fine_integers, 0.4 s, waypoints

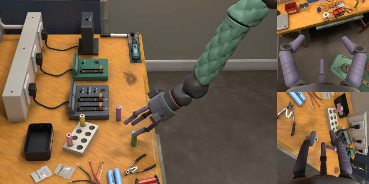R 417 -625 95, 57 -51 -64, 48 -43 76, 44. L 437 27 290, 45 -67 -59, -64 -70 32, 102. Camera 1063 -93 964, -59 -47 -65, -65 76 4
41684,-62521,9477,21088,9440,4367,4374,43688,2707,28999,22753,-6845,9340,10200

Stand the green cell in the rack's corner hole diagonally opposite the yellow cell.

39814,-60911,9014,21106,9492,4400,4374,43690,2700,29000,22745,-6840,9360,10200
